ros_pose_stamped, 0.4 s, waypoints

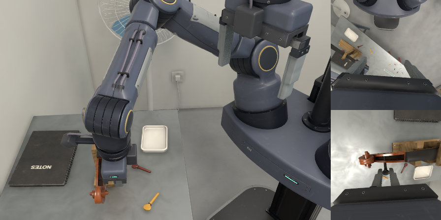R 545 -175 110, -8 -18 -98, -56 -80 19, 20. L 377 14 420, 0 0 -100, 0 100 0, 110. Camera 743 254 687, -48 -61 -63, -78 62 -1
right_pose: {position: {x: 0.5455, y: -0.1747, z: 0.1104}, orientation: {x: 0.950, y: -0.297, z: -0.013, w: 0.096}}
right_gripper: {position: 0.0197}
left_pose: {position: {x: 0.3769, y: 0.0144, z: 0.4201}, orientation: {x: 0.000, y: -1.000, z: 0.000, w: 0.001}}
left_gripper: {position: 0.1100}

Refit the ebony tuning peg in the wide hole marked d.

right_pose: {position: {x: 0.5508, y: -0.1788, z: 0.1111}, orientation: {x: 0.953, y: -0.301, z: 0.014, w: 0.028}}
right_gripper: {position: 0.0000}
left_pose: {position: {x: 0.3766, y: 0.0146, z: 0.4202}, orientation: {x: 0.000, y: -1.000, z: 0.000, w: 0.000}}
